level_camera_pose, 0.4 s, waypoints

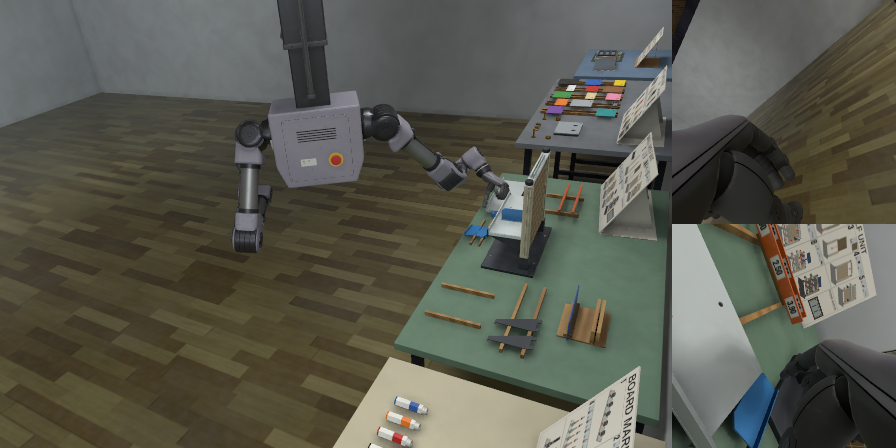R 561 1048 1908, -14 86 -50, 94 -5 -34, 63, tips 15 -7 124, 25 100 126, 5 43 74, -11 40 66, -27 37 59. L -436 1011 1983, -12 96 25, -9 24 -97, 21, tips 15 -29 124, 22 -65 125, 5 -64 125, -11 -40 66, -27 -37 59. Base. Camera 1095, -5 49 87, 99 10 0
R640762727486586450594495466063t500500500i500500500m500500500r500500500l500500500 L391753746488596525491524403021t500500500i500500500m500500500r500500500l500500500 B500500500

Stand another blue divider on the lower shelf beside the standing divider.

R644763725482584450590494457064i500501500
